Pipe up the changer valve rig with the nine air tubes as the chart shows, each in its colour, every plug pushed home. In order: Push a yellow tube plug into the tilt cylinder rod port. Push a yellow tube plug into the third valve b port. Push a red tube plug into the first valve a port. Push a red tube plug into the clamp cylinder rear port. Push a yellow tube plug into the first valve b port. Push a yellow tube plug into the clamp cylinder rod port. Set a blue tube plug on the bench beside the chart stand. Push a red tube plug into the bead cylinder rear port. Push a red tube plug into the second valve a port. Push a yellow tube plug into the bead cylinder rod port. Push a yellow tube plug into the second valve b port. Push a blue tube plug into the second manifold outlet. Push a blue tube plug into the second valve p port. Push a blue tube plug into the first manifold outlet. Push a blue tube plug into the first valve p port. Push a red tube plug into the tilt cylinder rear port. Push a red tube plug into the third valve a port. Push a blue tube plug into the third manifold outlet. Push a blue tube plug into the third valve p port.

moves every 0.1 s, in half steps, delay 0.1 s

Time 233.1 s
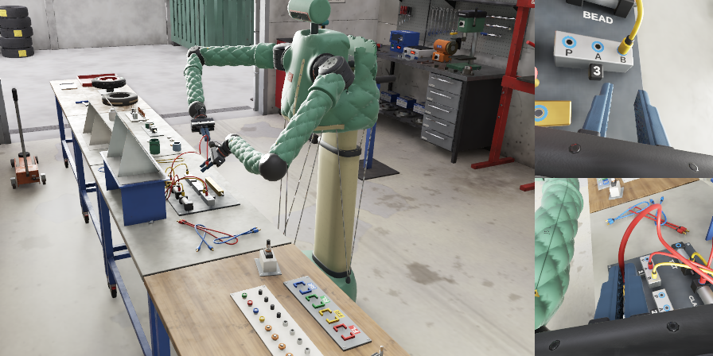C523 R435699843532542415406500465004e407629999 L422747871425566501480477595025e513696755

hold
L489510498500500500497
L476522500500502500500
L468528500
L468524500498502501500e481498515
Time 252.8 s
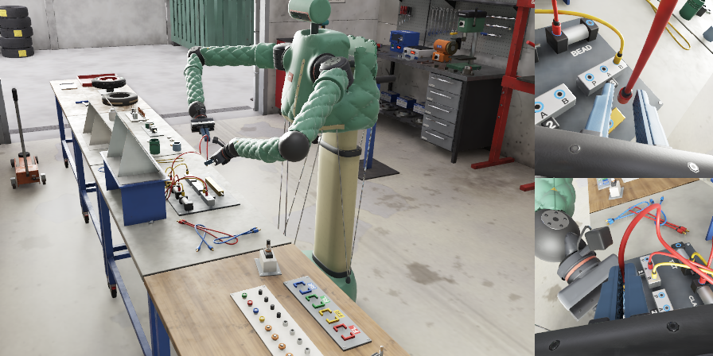C523 R435699843532542415406500465004e407629999 L431731852429553547545482588023e531662724

L503498501
L504498499500500500477
hold
hold
hold
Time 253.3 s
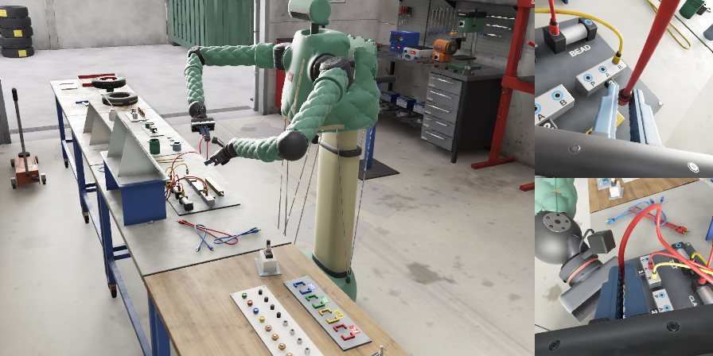C523 R435699843532542415406500465004e407629999 L431731853429553547545482588012e530662724

hold
hold
R503496498500500500517
R503498498
hold
R504498499
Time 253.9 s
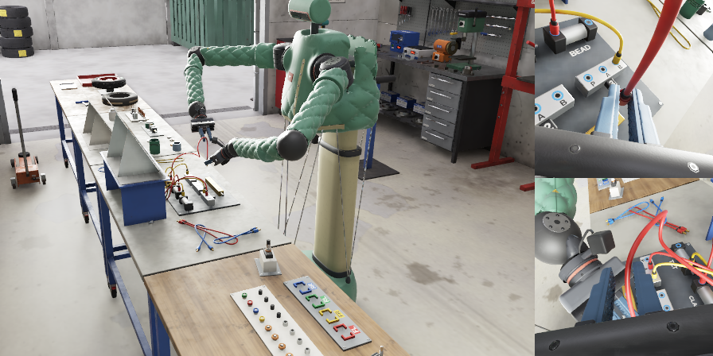C523 R435699843532542415406500465021e407629999 L431731853429553547545483588011e530662724

R504496502
R502494506
R497486514
R492474527
R485458546
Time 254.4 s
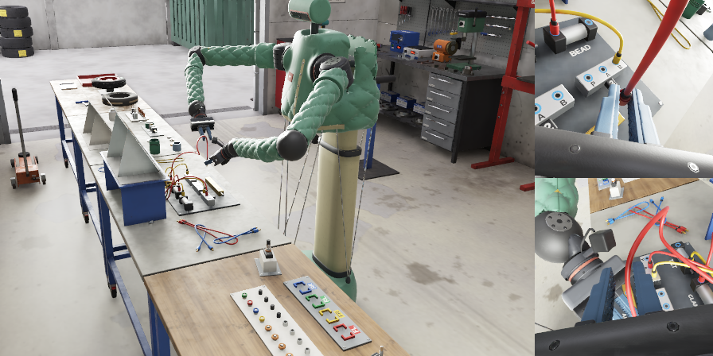C523 R434698845532542415406500465021e408629999 L431731853429553547545482588011e530662724

R479444562503500501500e532476563
R466434576507502503500e540462574
R453430585514506507500e546450575
R442440590523508509500e548456571
R433450593530510509500e548460564
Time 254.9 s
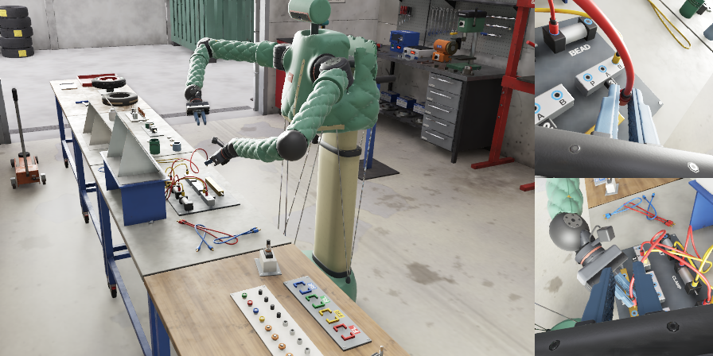C523 R425684863528549417405500468021e419620999 L431732853429553547545482588011e530662724

R424474599536512510500e544464555
R419496605538514510500e539470544
R418514608540514509500e531476532
R417522609540514509500e526482528 L502496499
R418528608540512509500e519490521
